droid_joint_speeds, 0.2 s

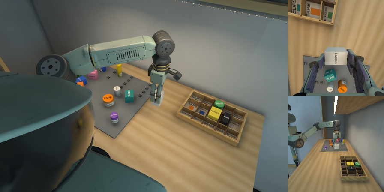R joints -53 113 77 106 64 96 34, 671 -41 137, 0 1 -100, -100 3 0, 59. Torso joints 568. Base. Camera 143 -173 677, 65 25 -71, 35 -94 0

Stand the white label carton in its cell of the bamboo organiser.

[0.68, -0.17, 0.00, -0.22, 0.17, 0.14, -0.30, 0.57, 0.000, 0.000, 0.000, 0.00]
